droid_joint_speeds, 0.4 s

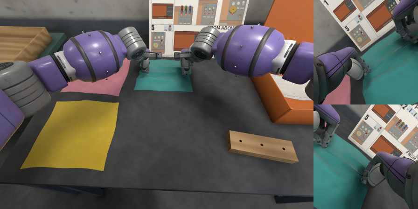R joints 107 31 -95 77 50 -51 57, 666 -118 13, 2 0 -100, 100 9 2, 0, tips 17 35 121, 19 50 122, 5 43 121, -10 40 62. L joints 98 21 -80 72 41 -61 54, 668 50 13, 2 0 -100, -100 9 -2, 0, tips 15 -47 118, 23 -46 124, 4 -44 119, -10 -41 57. Torso joints 395. Base. Head 0 54. Camera 170 1 445, 59 0 -81, 0 -100 0

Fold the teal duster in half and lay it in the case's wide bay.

[0.01, 0.00, 0.01, 0.00, 0.01, -0.01, 0.00, 1.00, 0.002, 0.009, -0.003, -0.003, -0.014, 0.000, -0.002, -0.006, -0.001, 0.000, 0.001, -0.007, 0.01, 0.01, 0.01, 0.01, 0.00, 0.00, 0.00, 1.00, -0.011, 0.067, 0.044, 0.020, -0.050, 0.026, 0.003, -0.028, 0.024, 0.000, 0.004, 0.025, 0.000, 0.000, 0.000, 0.000, 0.00, 0.00]
